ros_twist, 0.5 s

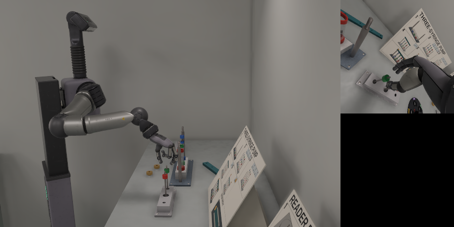R 255 -545 146, 0 0 -100, 78 -62 -1, 30, tips 12 18 104, 20 61 105, 6 61 105, -8 34 55. Base. Camera -221 -1709 604, 39 90 -21, 91 -40 -4

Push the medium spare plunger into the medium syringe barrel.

twist: {linear: {x: 0.002, y: 0.000, z: -0.057}, angular: {x: 0.00, y: 0.00, z: 0.00}}
gripper: {position: 0.030}
thumb: {thumb_x: 0.000, thumb_y: 0.000, thumb_z: 0.000}
index: {index_x: 0.000, index_y: 0.000, index_z: 0.000}
middle: {middle_x: 0.000, middle_y: 0.000, middle_z: 0.000}
ring: {ring_x: 0.000, ring_y: 0.000, ring_z: 0.000}
cmd_vel: {linear: {x: 0.000, y: 0.000}, angular: {z: 0.000}}
